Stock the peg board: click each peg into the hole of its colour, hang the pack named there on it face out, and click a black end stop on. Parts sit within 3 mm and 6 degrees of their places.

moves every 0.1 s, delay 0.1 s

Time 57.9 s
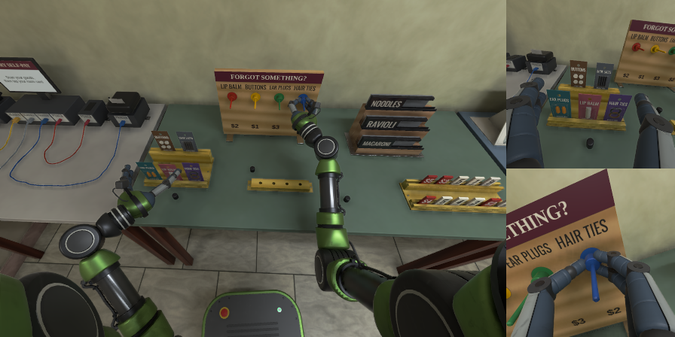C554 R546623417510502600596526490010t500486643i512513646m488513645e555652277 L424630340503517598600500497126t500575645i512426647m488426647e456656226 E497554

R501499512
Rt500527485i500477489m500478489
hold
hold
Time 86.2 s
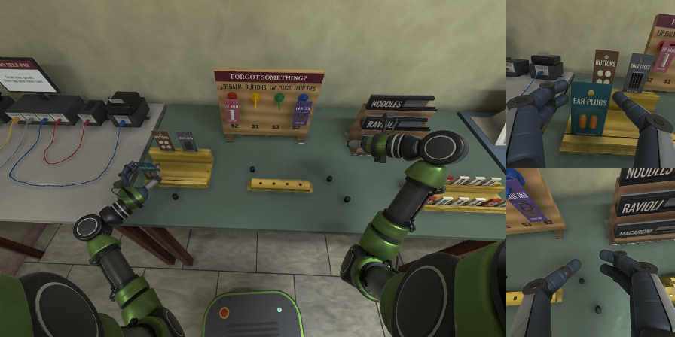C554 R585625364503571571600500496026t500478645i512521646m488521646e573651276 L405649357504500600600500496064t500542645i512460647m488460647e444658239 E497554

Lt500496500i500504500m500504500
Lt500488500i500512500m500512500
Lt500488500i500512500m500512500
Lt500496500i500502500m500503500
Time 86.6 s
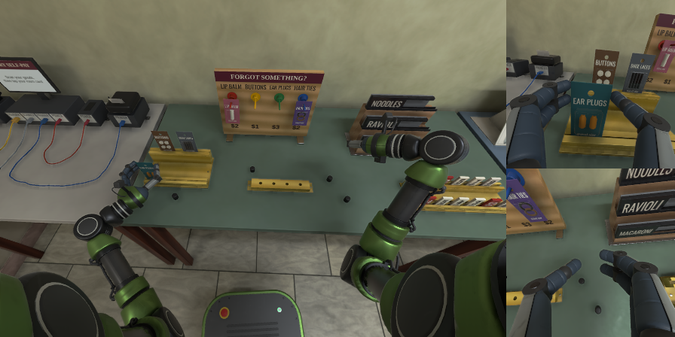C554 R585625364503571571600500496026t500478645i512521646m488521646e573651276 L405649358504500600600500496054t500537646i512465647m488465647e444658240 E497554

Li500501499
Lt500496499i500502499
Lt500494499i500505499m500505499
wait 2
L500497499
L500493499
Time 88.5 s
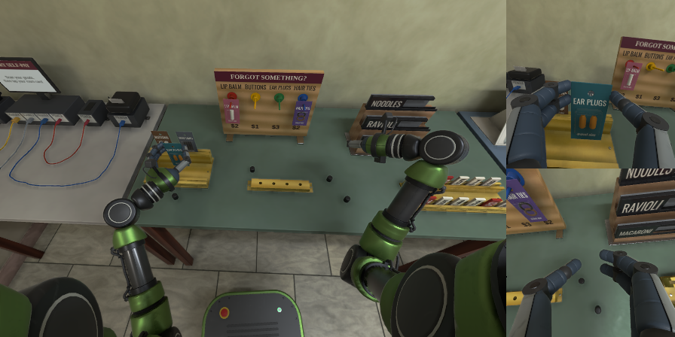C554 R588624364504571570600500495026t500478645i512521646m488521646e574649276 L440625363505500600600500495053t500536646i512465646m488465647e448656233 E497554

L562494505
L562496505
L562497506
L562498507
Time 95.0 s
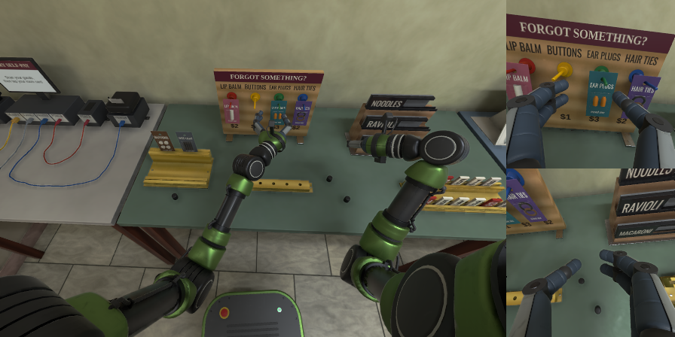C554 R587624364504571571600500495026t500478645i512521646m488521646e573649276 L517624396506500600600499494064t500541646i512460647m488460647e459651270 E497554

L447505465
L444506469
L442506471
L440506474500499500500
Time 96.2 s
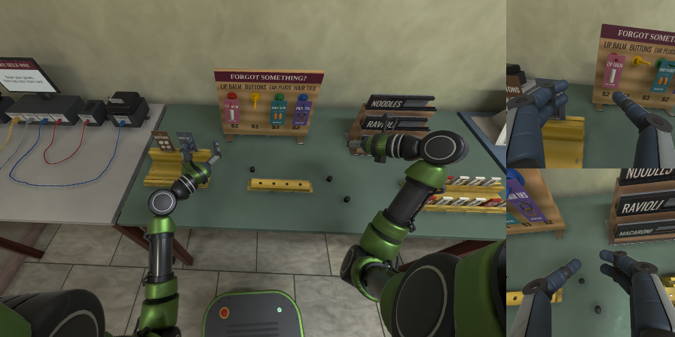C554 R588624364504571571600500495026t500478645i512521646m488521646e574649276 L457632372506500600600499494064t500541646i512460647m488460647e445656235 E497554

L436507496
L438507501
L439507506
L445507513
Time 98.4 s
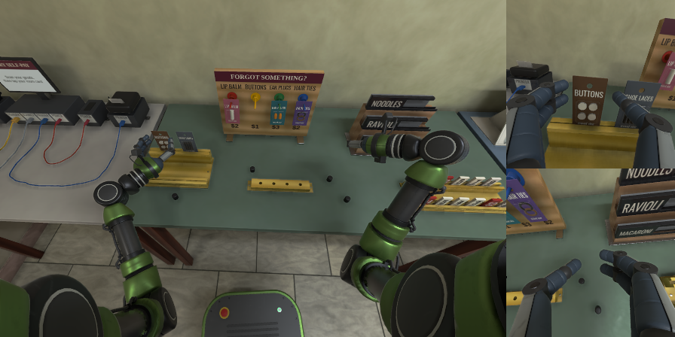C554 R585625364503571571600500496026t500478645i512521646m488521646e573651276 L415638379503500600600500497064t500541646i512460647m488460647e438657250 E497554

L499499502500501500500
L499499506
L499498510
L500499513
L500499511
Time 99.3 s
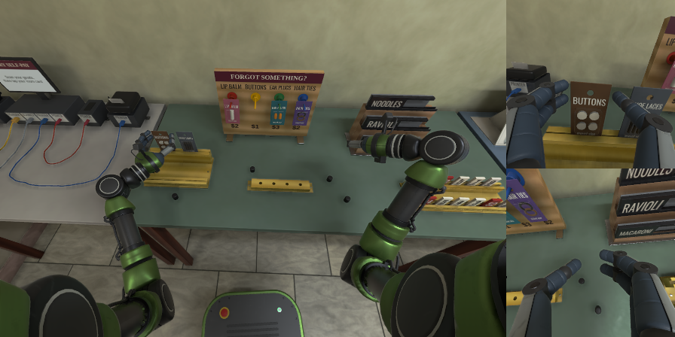C554 R585625364503571571600500496026t500478645i512521646m488521646e573651276 L415638384504500600600500496064t500541646i512460647m488460647e435656255 E497554

Lt500496500i500504500m500504500
Lt500488500i500512500m500512500
Lt500488500i500512500m500512500
Lt500496500i500503500m500503500
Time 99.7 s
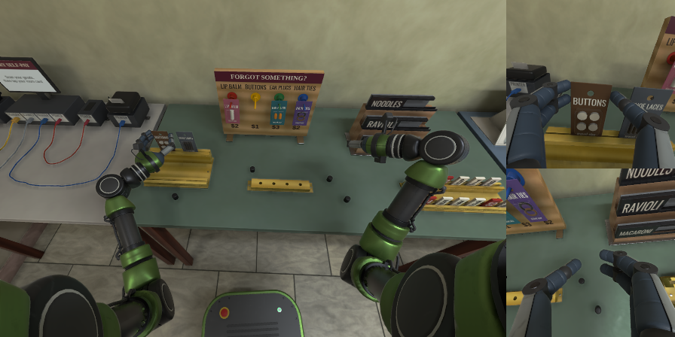C554 R585625364503571571600500496026t500478645i512521646m488521646e573651276 L415638384504500600600500496054t500536646i512465647m488465647e435656255 E497554

Lt500497499m500500499
Lt500496498i500502499m500501499
Lt500494498i500505499m500505499
Lt500494499i500506499
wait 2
L500497499
L500494499
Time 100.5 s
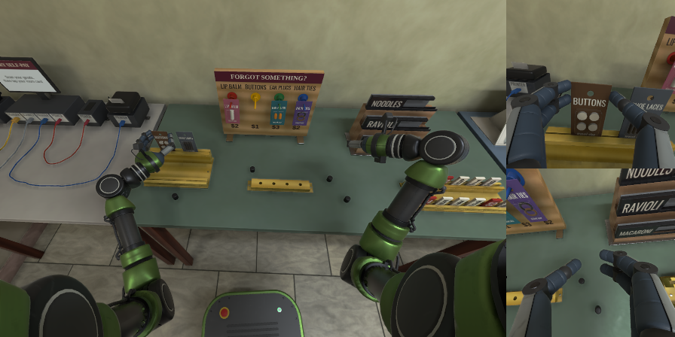C554 R585625364503571571600500496026t500478645i512521646m488521646e573651276 L415638384504500600600500496053t500535645i512465647m488465646e435656255 E497554

L503489496499500500500
L508486493497501500500
L519484488494501500500
L530484484492502501500
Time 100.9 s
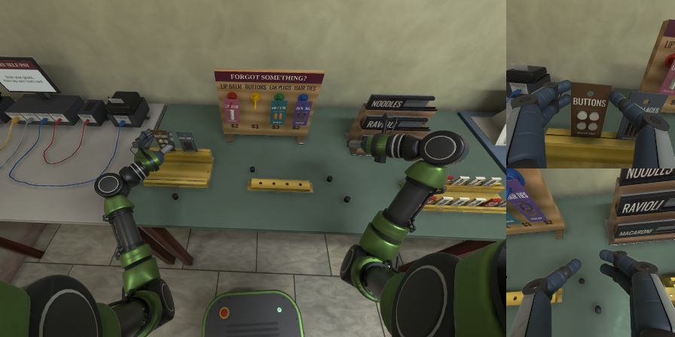C554 R585625364503571571600500496026t500478645i512521646m488521646e573651276 L416635383504501600600500496053t500535645i512465647m488465646e436656255 E497554

L543486482490502502500
L552489483489502502500
L558491487490501501500
L560491491492501501500
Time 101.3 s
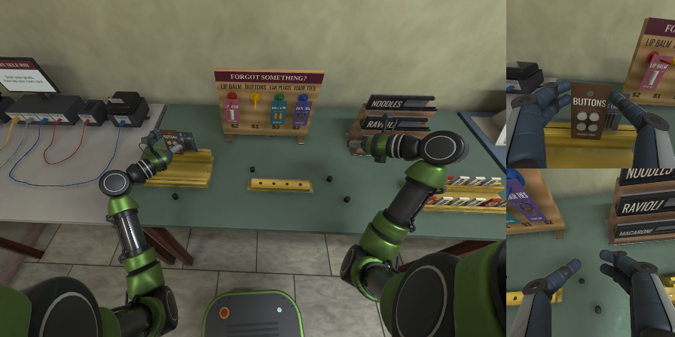C554 R585625364503571571600500496026t500478645i512521646m488521646e573651276 L427631379506511599600501494053t500535645i512465647m488465646e439657251 E497554

L562491496
L563492499498501500500
L564493503
L564493505501501500500
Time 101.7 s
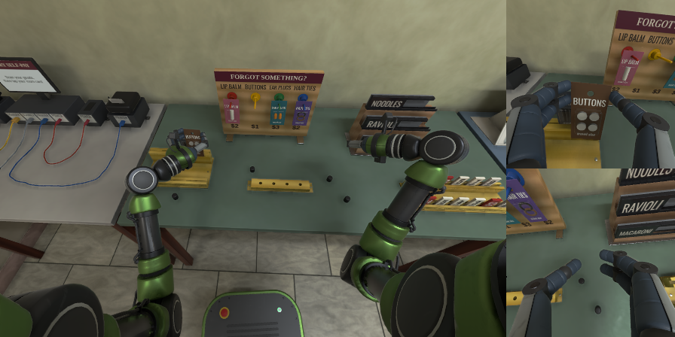C554 R588624364504571570600500495026t500478645i512521646m488521646e574649276 L453627379508520598600502492053t500535645i512465647m488465646e443656251 E497554

L563494507504500499500
L562495509506500499500
L561496512508500499500
L560496515509500499500
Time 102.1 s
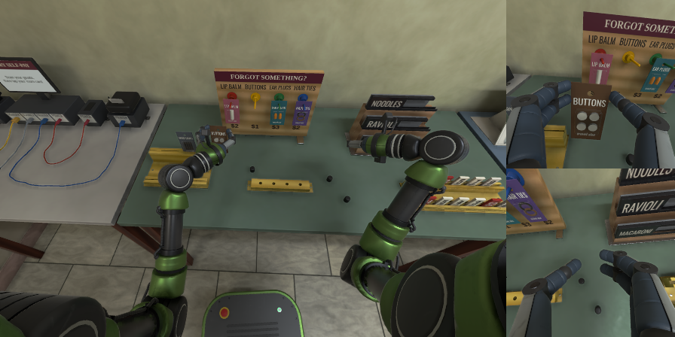C554 R588624364504571570600500495026t500478645i512521646m488521646e573649276 L475625382508517598600501492053t500535645i512465647m488465646e445656252 E497554

L557498517510499498500
L551499519510499498500
L540500518508499498500
L528500515507500499500
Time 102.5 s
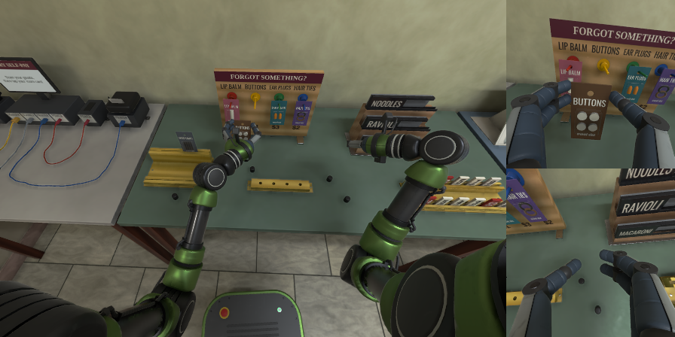C554 R588624364504571570600500495026t500478645i512521646m488521646e573649276 L495624388507506600600500493053t500535645i512465647m488465646e449655258 E497554

L516501510504500499500
L507500505
hold
hold
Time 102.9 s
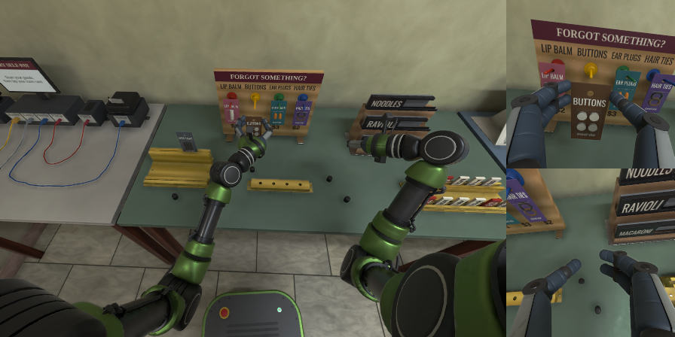C554 R587624364504571570600500495026t500478645i512521646m488521646e573649276 L503624392506500600600499494053t500535645i512465647m488465646e452654262 E497554

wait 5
L498499499
hold
hold
hold
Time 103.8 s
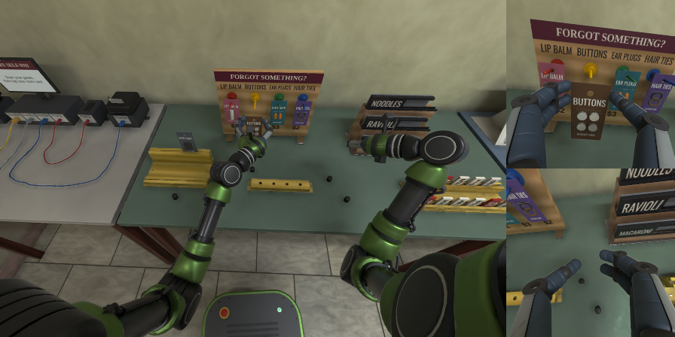C554 R588624364504571570600500495026t500478645i512521646m488521646e573649276 L502624392506500600600499494053t500535645i512465647m488465646e452654262 E497554

L499498502
L499498505
L500497512
L500496518501499500500
L501495522
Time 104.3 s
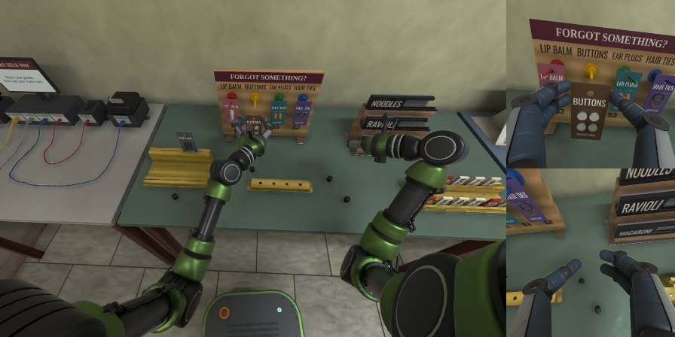C554 R588624364504571571600500495026t500478645i512521646m488521646e573649276 L502624394506500600600499494053t500535645i512465647m488465646e452654263 E497554

L500496523
L500496522
L500497520
L500498519
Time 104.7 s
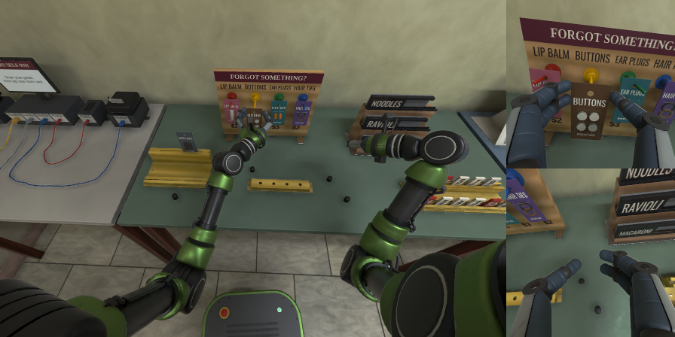C554 R587624364504571570600500495026t500478645i512521646m488521646e573649276 L503623402505499600600500495053t500535645i512465647m488465646e454651270 E497554

L500499519
L500499518
L500499516
L500499512
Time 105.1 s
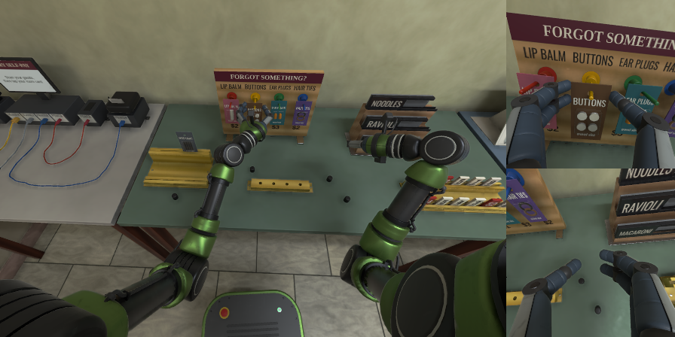C554 R588624364504571571600500495026t500478645i512521646m488521646e573649276 L503623409505499600600500495053t500535645i512465647m488465646e456649276 E497554

L499499508
L499499504
hold
hold
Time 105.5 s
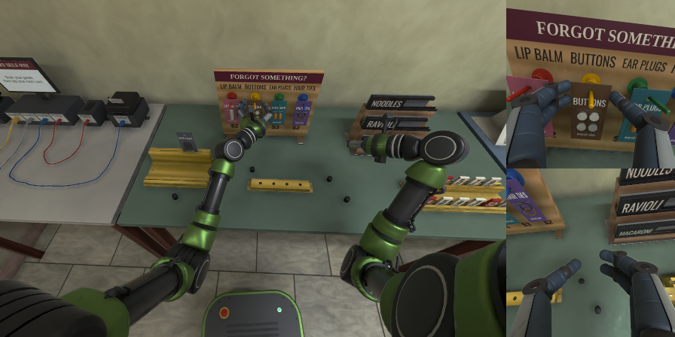C554 R587624364504571570600500495026t500478645i512521646m488521646e573649276 L504623413505499600600500495053t500535645i512465647m488465646e457648279 E497554

hold
L499500499t500496500i500504500m500503500
Lt500499500i500501500m500501500
Lt500501500i500499500m500499500
L499500499t500502500i500498500m500498500
Lt500503500i500497500m500496500
L499500498t500504500i500495500m500495500
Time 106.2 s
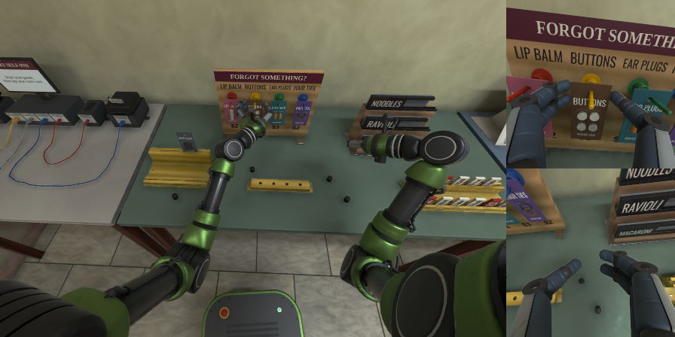C554 R588624364504571570600500495026t500478645i512521646m488521646e573649276 L504623413505499600600500495056t500537645i512464647m488464647e457648279 E497554

L499499496t500504500i500496500
L499499492t500503500m500498500
L497499485498499500500
L495499477496498499500t500496500i500504500m500504500
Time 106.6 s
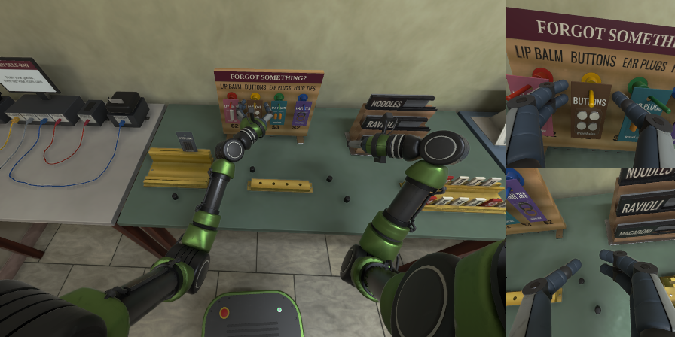C554 R588624364504571570600500495026t500478645i512521646m488521646e573649276 L503623412505499600600499495064t500541645i512460647m488459647e457648279 E497554

L491501468492496497500t500488500i500512500m500512500
L487501462489495495500t500488500m500512500
L481503458485494494500t500488500i500512500m500512500
L476504458482493494500t500499500i500501500m500501500
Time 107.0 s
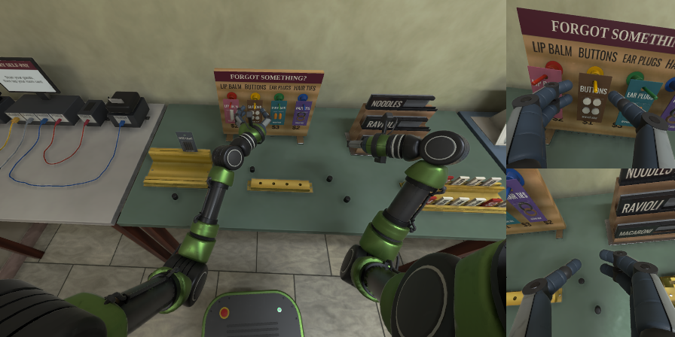C554 R588624364504571570600500495026t500478645i512521646m488521646e573649276 L501624403502507600600497498047t500532646i512468647m488468647e455651271 E497554

L471505459480492493500t500495499i500504499m500504499
L468506462480491492500t500497500i500504500m500504500
L465506464480491492500t500495500i500505500m500505500
L464507465480491493500t500496500i500505500m500504500
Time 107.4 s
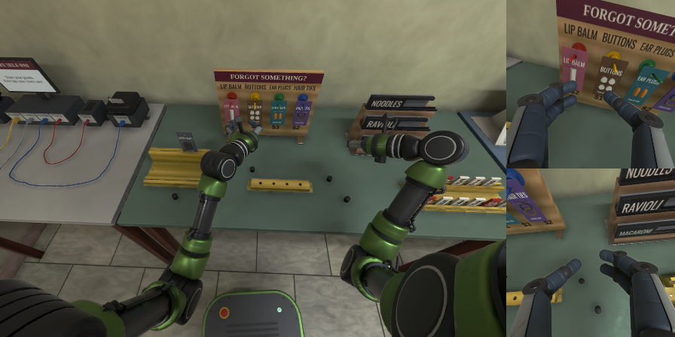C554 R588624364504571571600500495026t500478645i512521646m488521646e573649276 L492626389495529596599490508036t500526645i512473647m488473646e452654263 E497554

L463507466480492493500t500498500i500502500m500501500
L462509468480491493500t500495499i500504499m500504499
L461510469479491492500t500499500i500501500m500501500
L461511470479491493500t500496499i500504499m500503499
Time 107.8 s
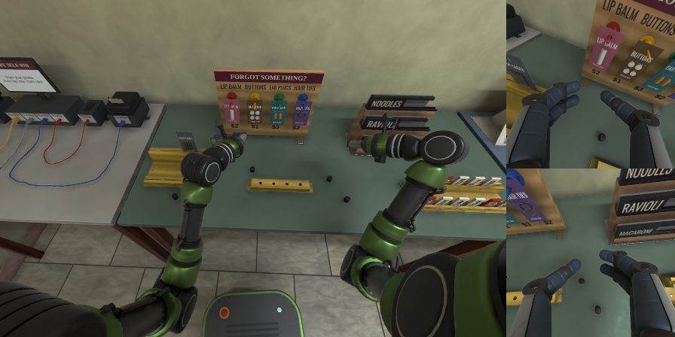C554 R588624364504571571600500495026t500478645i512521646m488521646e573649276 L479629377489551585597485521028t500522645i512478647m488477646e449655260 E497554

L460511471479492493500t500502501i500500501m500500501
L460512472480492493500
L459513473480492492500
L459515474479491493500t500501500
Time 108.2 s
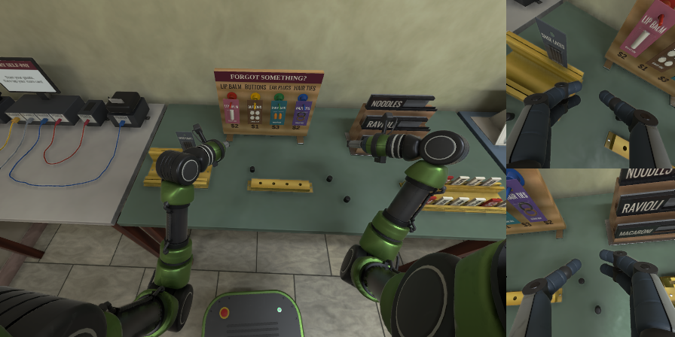C554 R588624364504571571600500495026t500478645i512521646m488521646e573649276 L467633368487569571593484533025t500521645i512479647m488478646e447655260 E497554

L460516475479491493500
L460518476479491493500
L461520477480492493500
L461522478480492493500i500500499
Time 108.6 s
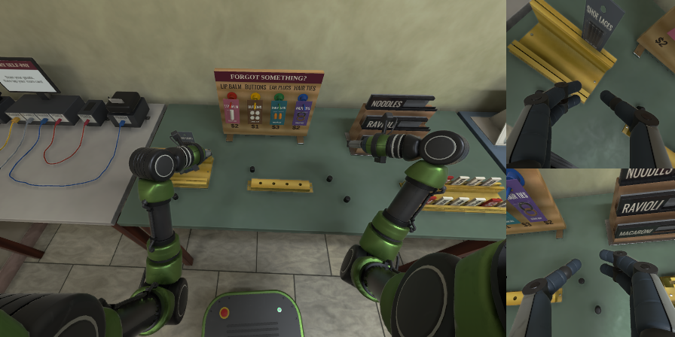C554 R588624364504571571600500495026t500478645i512521646m488521646e574649276 L452640358488587548587486548027t500523645i512478647m488478647e444654262 E497554

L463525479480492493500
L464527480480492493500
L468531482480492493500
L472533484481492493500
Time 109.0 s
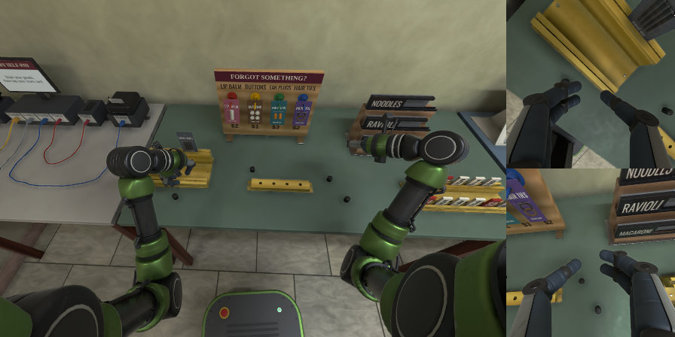C554 R585625364503571571600500496026t500478645i512521646m488521646e573651276 L437650348492597524580491560027t500523645i512479646m488478647e440655261 E497554

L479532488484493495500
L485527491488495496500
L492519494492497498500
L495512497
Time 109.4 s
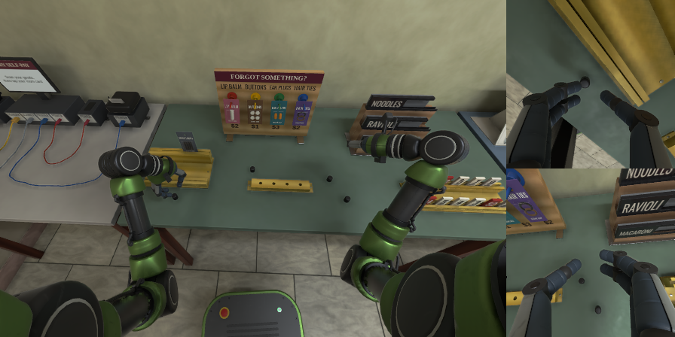C554 R585625364503571571600500496026t500478645i512521646m488521646e573651276 L429661343498600504574499567027t500523645i512479646m488478647e437655261 E497554

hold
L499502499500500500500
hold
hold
